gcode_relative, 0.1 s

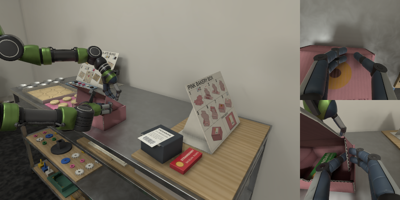R 595 -75 115, 92 35 -20, 36 -93 -1, 0, tips 0 -10 144, 12 4 145, -12 5 143. L 688 25 108, 19 -4 -98, 25 -96 8, 15, tips 0 17 145, 12 -15 146, -12 -14 146. Base. Camera 190 -832 463, 62 70 -35, 76 -65 2

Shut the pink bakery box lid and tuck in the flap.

T2 G91 G1 X0.0 Y0.0 Z0.0 A0.0 B0.0 C0.0 S16.4
